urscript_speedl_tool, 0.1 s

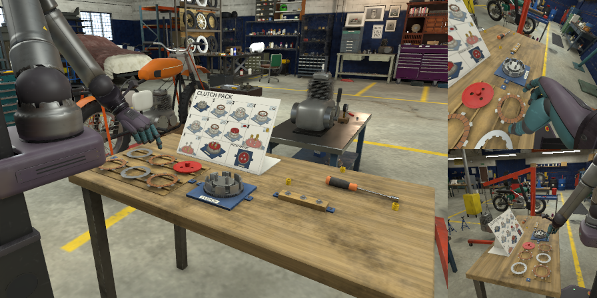R -253 342 996, 18 95 27, 82 1 -57, 56, tips 15 -2 124, 15 95 125, 6 43 75, -10 40 66, -22 39 60. Base. Camera 489, 0 34 94, 100 0 0

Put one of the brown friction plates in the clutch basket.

speedl(in_tool([-0.013, -0.036, 0.190, -0.05, -0.61, 0.31]), a=5)
rq_move(149)
set_thumb([0.000, 0.041, -0.048])
set_index([0.000, -0.056, -0.080])
set_middle([0.000, 0.000, 0.000])
set_ring([0.000, 0.000, 0.000])
set_little([0.000, 0.000, 0.000])
set_base([0.000, 0.000, 0.00])
